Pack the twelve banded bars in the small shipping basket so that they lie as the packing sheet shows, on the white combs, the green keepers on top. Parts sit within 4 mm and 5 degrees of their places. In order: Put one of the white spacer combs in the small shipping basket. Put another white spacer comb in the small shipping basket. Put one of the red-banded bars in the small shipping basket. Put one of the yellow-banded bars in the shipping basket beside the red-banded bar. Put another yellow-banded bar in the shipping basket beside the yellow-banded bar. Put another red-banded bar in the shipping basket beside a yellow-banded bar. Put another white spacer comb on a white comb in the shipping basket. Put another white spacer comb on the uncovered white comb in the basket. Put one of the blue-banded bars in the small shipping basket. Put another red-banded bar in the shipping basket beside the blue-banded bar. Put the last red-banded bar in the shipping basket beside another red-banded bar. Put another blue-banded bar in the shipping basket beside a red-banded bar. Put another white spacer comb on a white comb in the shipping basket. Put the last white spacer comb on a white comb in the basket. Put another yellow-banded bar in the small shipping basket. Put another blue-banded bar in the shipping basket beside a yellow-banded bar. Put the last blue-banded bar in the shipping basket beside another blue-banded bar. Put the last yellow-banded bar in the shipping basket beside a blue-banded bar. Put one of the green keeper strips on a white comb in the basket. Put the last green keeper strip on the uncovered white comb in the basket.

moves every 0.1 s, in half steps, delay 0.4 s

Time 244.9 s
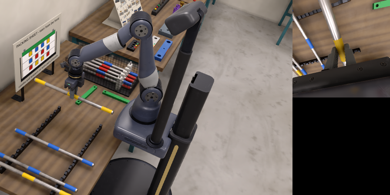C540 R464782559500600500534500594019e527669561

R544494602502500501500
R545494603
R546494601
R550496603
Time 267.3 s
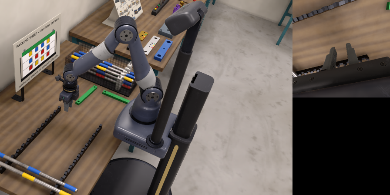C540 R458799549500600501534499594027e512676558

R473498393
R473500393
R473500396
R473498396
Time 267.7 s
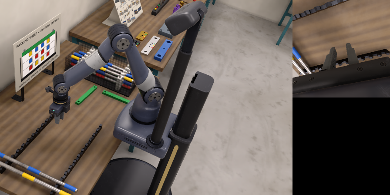C540 R452800526500600501534499594027e508680547

R473498396
R473500396
R476500402498500499500
R478498413
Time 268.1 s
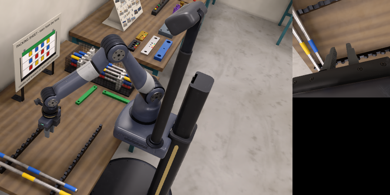C540 R445800502500600501534499594027e503687535

R485498438
R492500463
R496498485
R500498497
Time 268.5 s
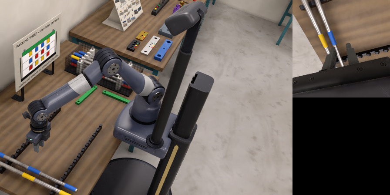C540 R440800480501600501534499594027e499697523

hold
hold
hold
R502498501
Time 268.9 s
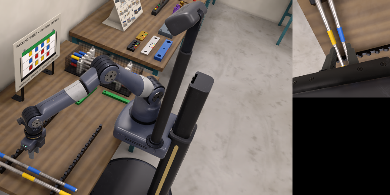C540 R438800473500600500534499594027e497703518

R502498504
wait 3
R502512501500500500504
R502532501
R500560500
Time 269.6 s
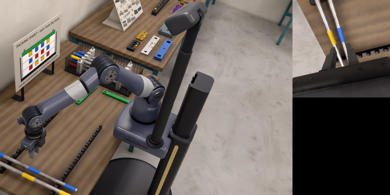C540 R438800473500600500534500594027e497703518

R500580500
R500584500
R502574501499500502500
R502560501
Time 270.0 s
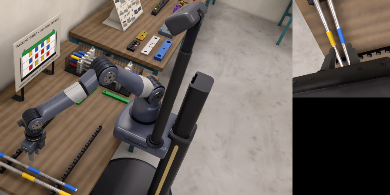C540 R437805473500600500534500594031e497704518

R502548501
R502536501
R502526501
R502512501
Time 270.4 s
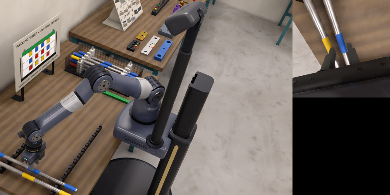C540 R437822473500600500534500594031e492713515

hold
hold
R500498503500500500469
hold
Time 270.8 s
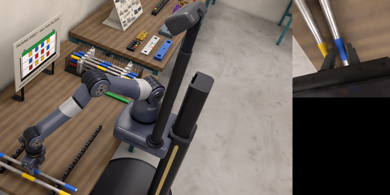C540 R437830473500600500534500594031e490718513

R502498501
hold
R502494501
R502480501
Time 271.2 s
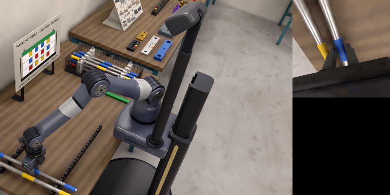C540 R437830473500600500534500594021e490719513

R502458501
R500428500
R502408501
R502422501
R500450500
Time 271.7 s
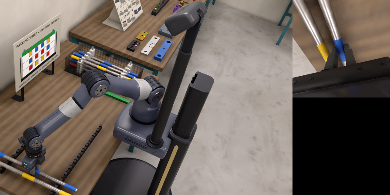C540 R437829473501600500534499594019e490718513

R500476500
hold
hold
hold
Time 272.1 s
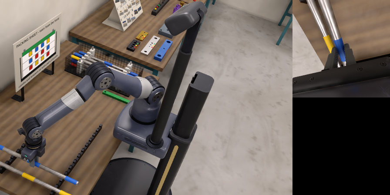C540 R437814473500600500534500594019e494710516

R503474502
R505450506
R508424520
R513410541
R520410563
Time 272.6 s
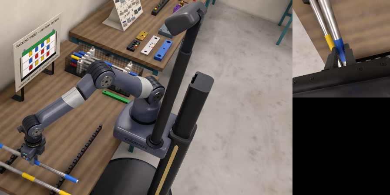C540 R437812473500600500534500594019e494709516

R525424579
R529442591
R531454598
R532464603
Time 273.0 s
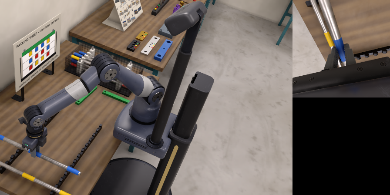C540 R438799477500600500534500594019e498699521

R531470605
R531476605
R533480606
R533486606
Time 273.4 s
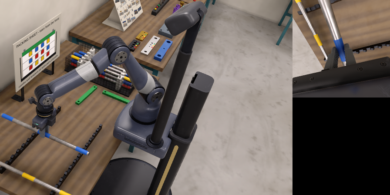C540 R444787496500600500534500594019e507685533

R533490606
R536492606
R535492607
R536492606
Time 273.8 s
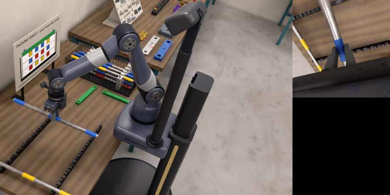C540 R451783519500600500534500594019e515676546

R538492605
R541494605
R541494605
R541494605
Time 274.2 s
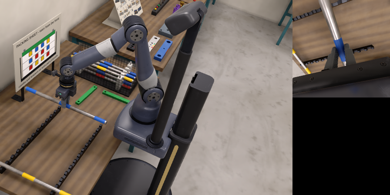C540 R458782541500600500534500594019e522671556

R544494604502502501500
R545494603
R545494603
R544494604
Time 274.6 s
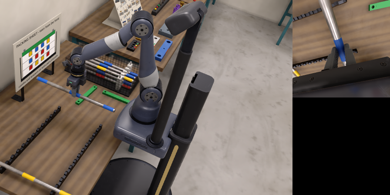C540 R466782564500600500534500594019e529668564

R545494603
R546494601
R548494602
R548494602
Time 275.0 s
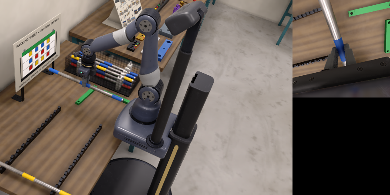C540 R476782586500600500534500594019e535667569

R548494602
R548494602
R550494603
R551496602
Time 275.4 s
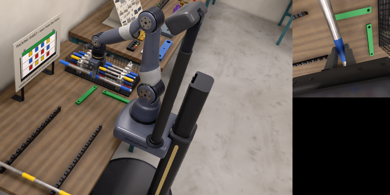C540 R485782607500600500534500594019e538666575

R549496601
R549494601
R549494601
R550494599
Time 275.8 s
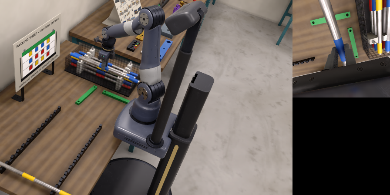C540 R496782629500600499534501594019e539668583

R549496601
R548496592502500501500
R543494582
R532492559
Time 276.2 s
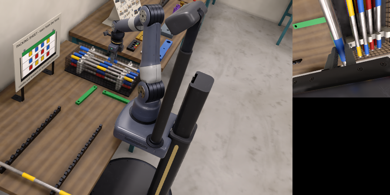C540 R506782650500600499534501594019e539671594

R518494537
R507494515
R502494504
hold
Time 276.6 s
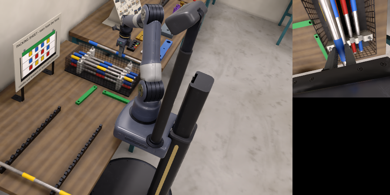C540 R516782670499600499534501594019e541676606

hold
hold
hold
R500492497
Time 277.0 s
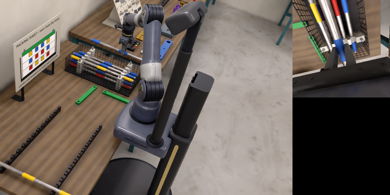C540 R519782675500600500534500594019e542677609

R499492494
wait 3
R488496506
R471502514
R447512524
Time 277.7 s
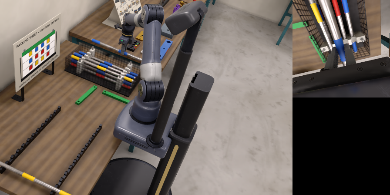C540 R519783675500600500534500594019e542677609

R429520531
R423534534
R430546529
R448558522
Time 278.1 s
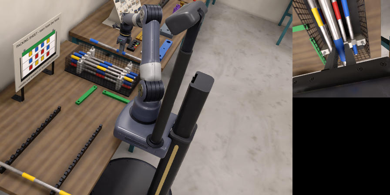C540 R514784677500600500535500594019e540679611

R471564514
R488560504
R498552499
R502544497
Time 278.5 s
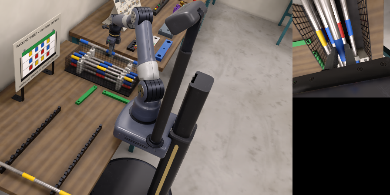C540 R498794684500600500535500594019e531688620

R504540498
R504530498
R502520497
R501504498
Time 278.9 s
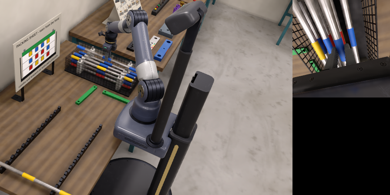C540 R495808686499600500534500594019e526697626

R501496498
hold
hold
R501502498500500500514
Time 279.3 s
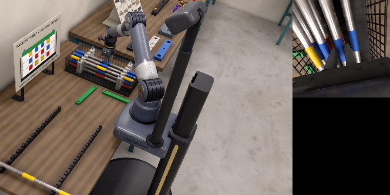C540 R496815686500600500534500594019e525701629

R501502498500500500508
hold
hold
R502498497
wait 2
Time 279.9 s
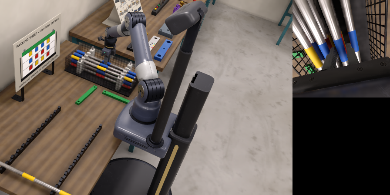C540 R496815686500600500534500594030e524701629

hold
R501480498
R501462496
R495450479
R488448458
R480456427
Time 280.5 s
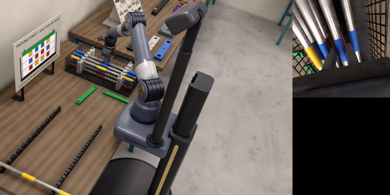C540 R496815686500600500534500594027e525701629

R473468406
R472478397
R472484397
R472490394
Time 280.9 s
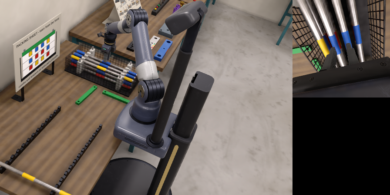C540 R494805679500600500534500594027e526694624

R472492394
R472494394
R470494396
R470496396
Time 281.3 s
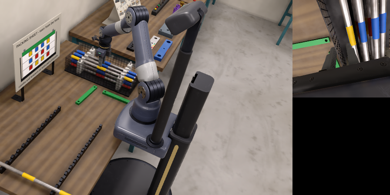C540 R488801657500600500534500594027e524684610

R472498394
R472498394
R472498394
R470500396
